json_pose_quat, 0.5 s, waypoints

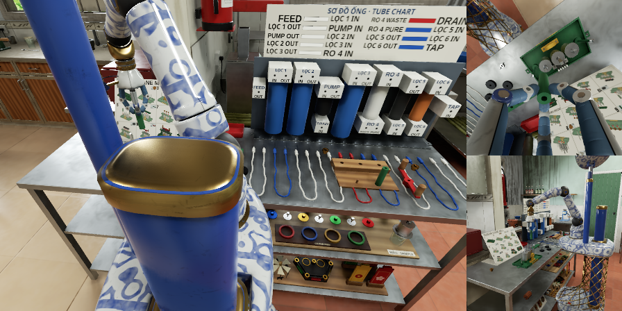R 402 343 270, 0 0 -100, 88 47 0, 16, tips 0 -18 146, 15 8 147, -12 7 146. Base. Camera -346 -79 649, 80 8 -59, 10 -99 0
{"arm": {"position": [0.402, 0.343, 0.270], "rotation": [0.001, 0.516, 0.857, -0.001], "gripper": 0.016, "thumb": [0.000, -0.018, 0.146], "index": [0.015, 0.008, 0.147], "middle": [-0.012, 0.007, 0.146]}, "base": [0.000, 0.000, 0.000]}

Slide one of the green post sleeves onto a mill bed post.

{"arm": {"position": [0.405, 0.484, 0.248], "rotation": [0.002, 0.438, 0.899, 0.005], "gripper": 0.001, "thumb": [0.000, -0.008, 0.142], "index": [0.001, -0.001, 0.139], "middle": [0.000, 0.001, 0.140]}}
